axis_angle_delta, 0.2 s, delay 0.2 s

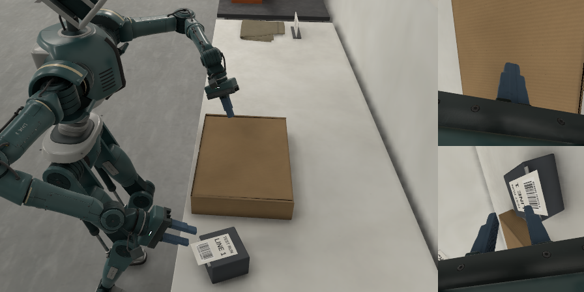R 433 -484 943, 88 14 -46, -45 -8 -89, 39. L 520 50 986, 36 -34 -87, -86 24 -45, 0. Base. Camera 556 -1205 1811, -5 79 -61, 100 7 1

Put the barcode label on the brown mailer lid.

right position: -1.2 -1.3 -2.0; rotation: 0.16 -0.90 0.41 6.2; gripper: 3.5
left position: 0.0 0.0 0.0
base: 0.0 0.0 0.0
